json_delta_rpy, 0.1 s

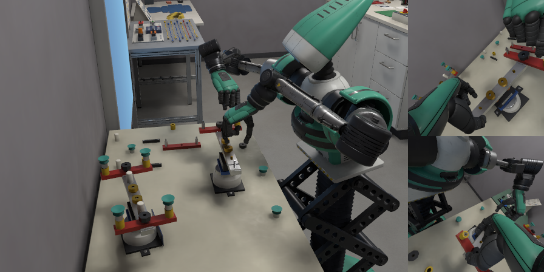R 347 -119 208, 0 0 -100, -27 96 0, 30, tips 15 16 124, 15 78 125, 7 43 70, -10 41 61, -22 40 55. L 394 83 194, 0 -1 -100, -93 37 0, 27, tips 16 -18 124, 15 -76 125, 6 -44 74, -10 -41 66, -22 -39 59. Base. Camera 788 1196 786, -23 -87 -44, -96 27 -3

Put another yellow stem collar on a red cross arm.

{"right": {"position": {"x": 17.7, "y": -14.4, "z": -2.1}, "rotation": {"roll": 0.1, "pitch": 0.0, "yaw": -3.9}, "grip": 0.32, "little": {"little_x": 0.3, "little_y": -0.6, "little_z": 1.2}}, "left": {"position": {"x": -4.4, "y": -20.1, "z": 5.1}, "grip": 0.29}}
